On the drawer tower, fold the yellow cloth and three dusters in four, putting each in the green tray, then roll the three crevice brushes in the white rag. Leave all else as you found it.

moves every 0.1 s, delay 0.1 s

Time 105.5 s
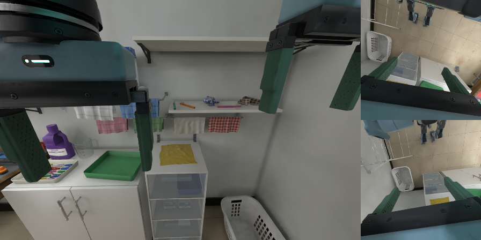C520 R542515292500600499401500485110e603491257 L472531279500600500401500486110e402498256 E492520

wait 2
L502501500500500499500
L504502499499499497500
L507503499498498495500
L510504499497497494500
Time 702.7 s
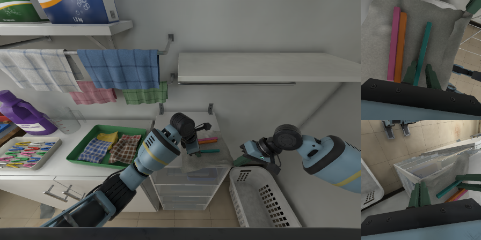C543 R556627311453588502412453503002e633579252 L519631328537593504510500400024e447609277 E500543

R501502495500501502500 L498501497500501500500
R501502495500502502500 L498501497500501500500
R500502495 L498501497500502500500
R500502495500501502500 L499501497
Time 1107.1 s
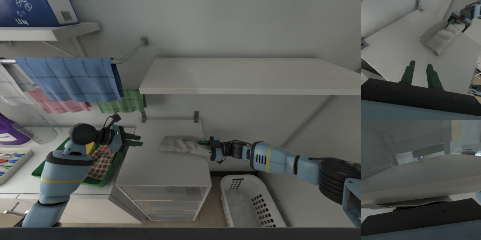C543 R512628334400500507493501400037e607586280 L451617334565567535548500412029e398618249 E500543

hold
hold
hold
hold
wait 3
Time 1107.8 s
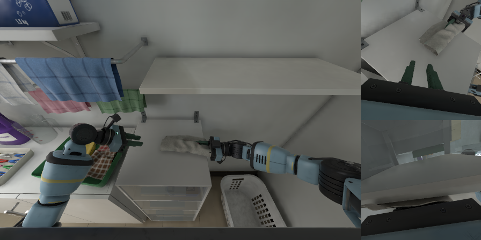C543 R512628334400500507493501400037e607586280 L451617334565567535548500412029e398618249 E500543

hold
hold
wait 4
R500500500500500500510
R500500501
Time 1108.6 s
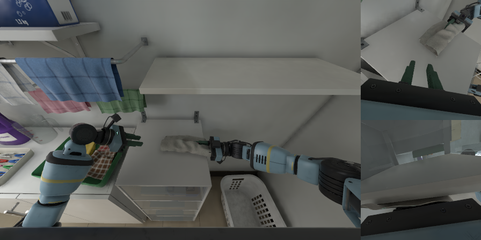C543 R512628334400500507493501400037e607586280 L451617334565567535548500412029e398618249 E500543

R500501502
hold
R500501501
hold
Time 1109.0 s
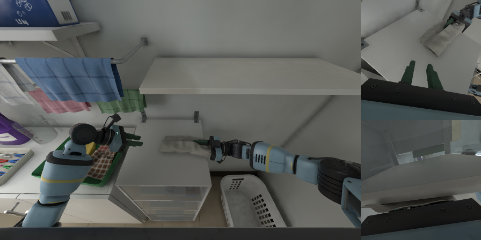C543 R512629335400500507493501400047e607587280 L451617334565567535548500412029e398618249 E500543

hold
hold
R503500500
R506500500
R507500499
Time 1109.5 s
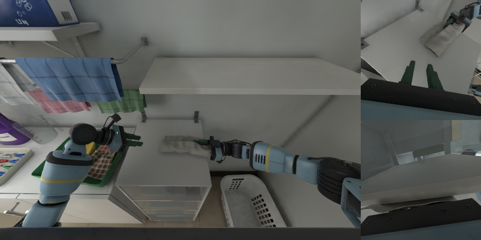C543 R512629335400500507493501400047e607587280 L451617334565567535548500412029e398618249 E500543

R507500499e503496500
R507500499
R507499500
R507500499
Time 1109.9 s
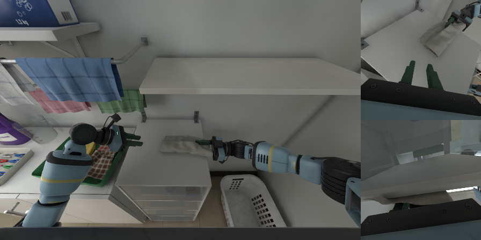C543 R515629335400500507493501400047e608585280 L450617334565567535548500412029e398618249 E500543

R506500499
R504500500
hold
hold
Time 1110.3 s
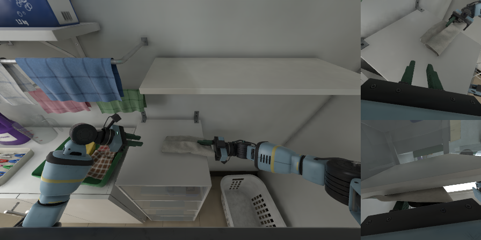C543 R518629335400500507493500400047e609585279 L450618334565567535548500412029e398618249 E500543

hold
L503500503500501500500
L507500505500501501500
L511500508499502502500
L513500509499503502500
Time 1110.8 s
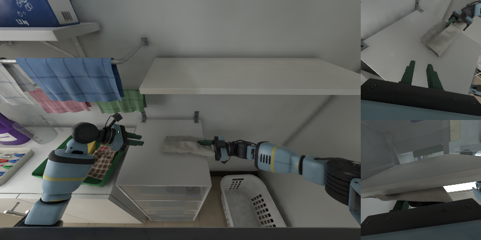C543 R518629335400500507493501400047e609585279 L452617335565567535547500412029e399617251 E500543

L515500511499503502500
L516501511499503502500
L516501512499503503500
L516501511499503503497
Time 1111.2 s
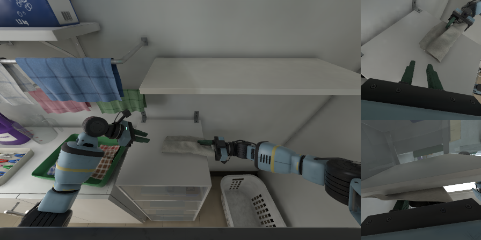C543 R518629335400500507493501400047e609585279 L458618340565570531543500410029e403616258 E500543

L517500511499503502497
L516501510499503502497
L517501510500503502500
L517503510500503502500
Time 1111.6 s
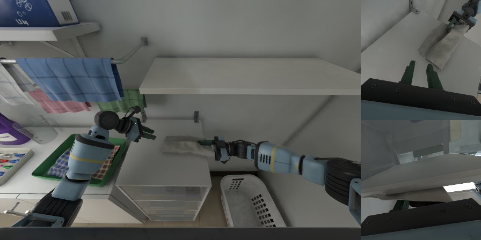C543 R518629335400500507493501400047e609585279 L465618344564572526539500408029e408613265 E500543

L518504511500504502500
L518506512499504502500
L518508511499504502500
L516509509500504502500
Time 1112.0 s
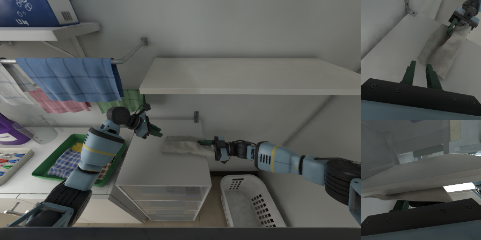C543 R518629335400500507493501400047e609585279 L473620349563574522533500406026e413610272 E500543

L514510507500505502500
L512511505500504502500
L510513503500502501500
L507514501
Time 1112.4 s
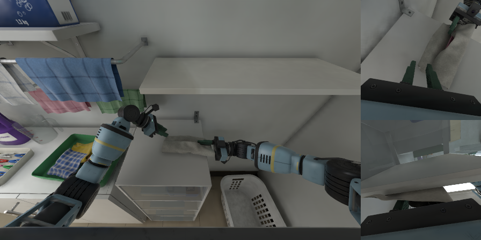C543 R518629335400500507493501400047e609585279 L479624353562576518527500404026e418608276 E500543

L505513500
L503510500
L501506500
hold
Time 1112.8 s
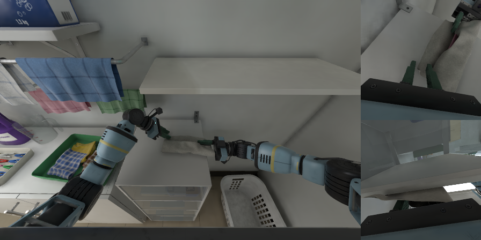C543 R518629335400500507493501400047e609585279 L481630353562576517527500404026e420609275 E500543

L500500500
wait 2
L500501500
L500502500
L500503500
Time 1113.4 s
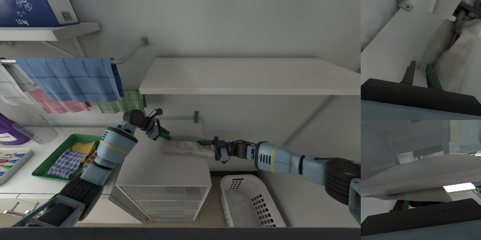C543 R518629335400500507493501400047e609585279 L481630353562577517527500404026e420610275 E500543

hold
L500502500
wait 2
L500502500500500500495
L500502499
L500502499500500500490
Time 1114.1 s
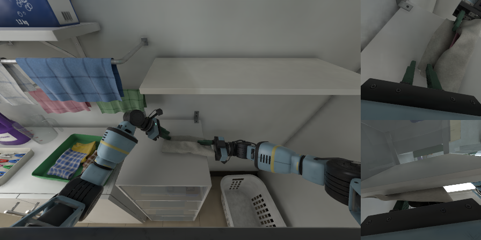C543 R518629335400500507493501400047e609585279 L481631353562576517527500404026e420610275 E500543

L500502499
L500503498500500501492
L500503498499500501492
L500503498499500501495
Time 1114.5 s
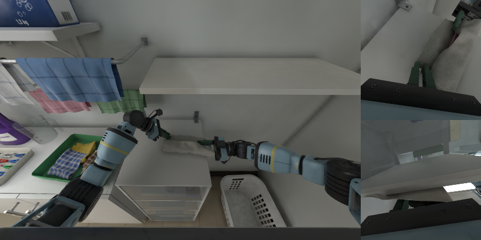C543 R518629335400500507493500400047e609585279 L482631352562576517526500404006e420610274 E500543

L500503498
L500503498500500500500
hold
hold
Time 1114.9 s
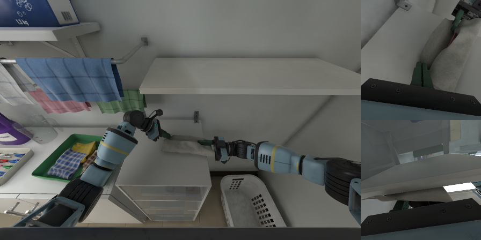C543 R518629335400500507493501400047e609585279 L482631352562576517527500404001e420610274 E500543

L500503499
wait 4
R502500500
R504500500
R506501501
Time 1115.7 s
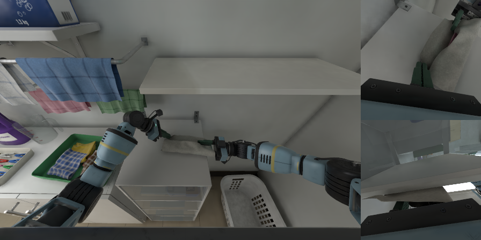C543 R518629335400500507493501400047e610585279 L482631352563576518527500404001e420611274 E500543

R508501501
R509501501
R509501501
R510501501
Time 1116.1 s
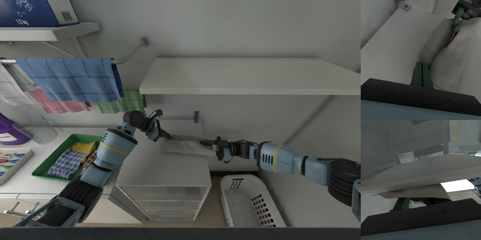C543 R521629335400500507493501400047e611585278 L482631352563576518527500404001e420611274 E500543

R510500501
R510500501
R510500501
R509500500
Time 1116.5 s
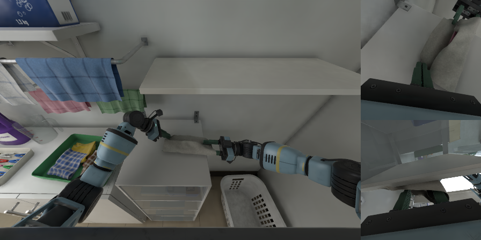C543 R526629336400500507493501400047e612584278 L482631352563576518527500404001e420611274 E500543

R509500500
R510501500
R510501500
R510500500
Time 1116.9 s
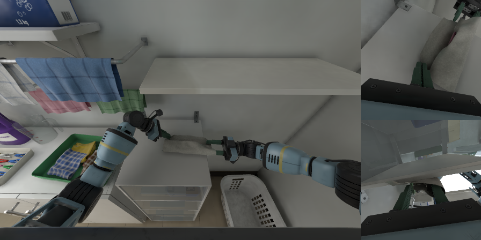C543 R530629336400500507493501400047e613584277 L482631352563576518527500404001e420611274 E500543

R509500500
R509500499
R509500499
R510501499
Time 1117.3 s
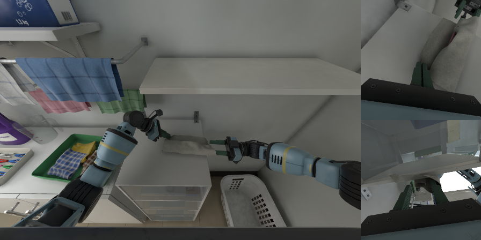C543 R534629335400500507493500400047e615583276 L482631352563576518527500404001e420611274 E500543

R510501500
R510500500
R509500500
R509500499
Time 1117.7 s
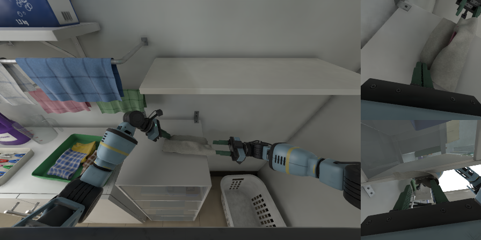C543 R538629335400500507493500400047e616583275 L482631352563576518527500404001e420611274 E500543

R509501499
R509500499
R508500500
R507500500
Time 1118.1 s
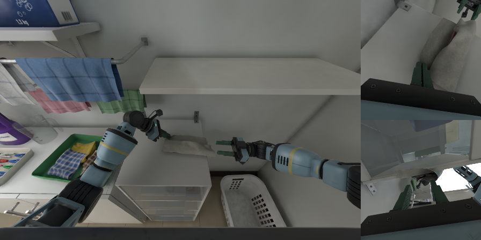C543 R542630335400500507493500400047e617582274 L482631352563576518527500404001e420611274 E500543

R505501500
hold
R501500500
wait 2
R500500501502501500500
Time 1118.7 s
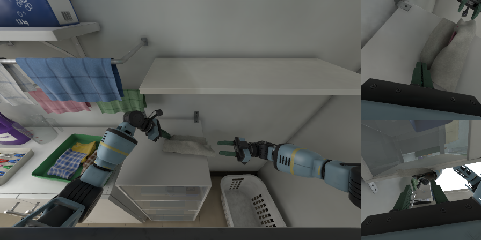C543 R544630335400500507493500400047e618582273 L482631352563576518527500404001e420611274 E500543

R500500502506501500500
R500500504510500500500
R500499505512500499500
R500499505513500499500
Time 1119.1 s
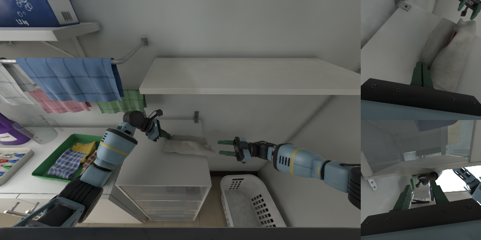C543 R544630336400500507493509401047e617583273 L482631352562576518527500404001e420611274 E500543

R500499505515500499500e497500503
R500500505515500498500
R500500505515500498500
R500499506515500499500
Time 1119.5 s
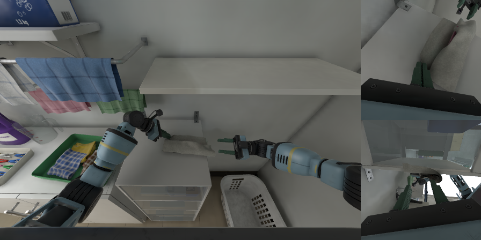C543 R544629338400500507493530405047e616583274 L482631352563576518527500404001e420611274 E500543

R500500506515500499497
R500500506515501499500
R500500505515501499500
R500500505516500498500
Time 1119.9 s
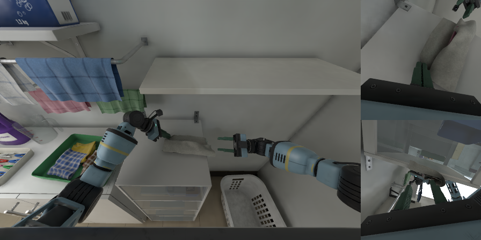C543 R544629340400499508493550414044e614585275 L482631352563576518527500404001e420611274 E500543

R500500505516500498500
R500500506515500499500
R500500506515500499500
R499501506515501499500
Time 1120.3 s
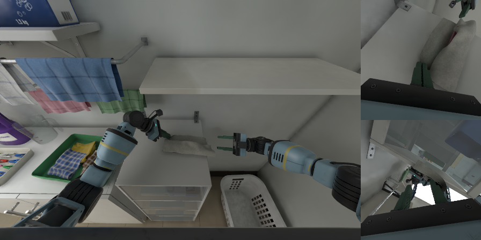C543 R544629342400499508494569428044e613586275 L482631352562576518527500404001e420611274 E500543

R499501505515501498500
R499501505515500498500
R499500506515500498497
R498501505515500499497
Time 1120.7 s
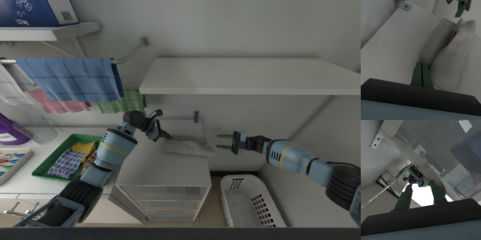C543 R544629345400500508495584446044e611588276 L482631352562576518527500404001e420611274 E500543

R498501506515501499500
R497502506515501498500
R498502506515501498500
R498502505515500499500
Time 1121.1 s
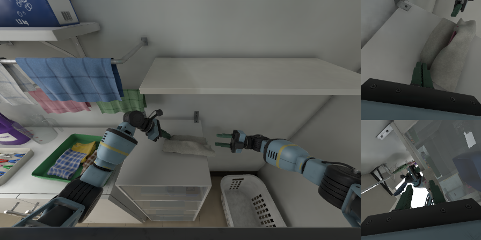C543 R543630347400500509497594466041e608590277 L482631352563576518527500404001e420611274 E500543

R497502505515500499500
R497501506514500498500e494500505
R497501505513500498500e495499505
R498501504510500499500e495500503
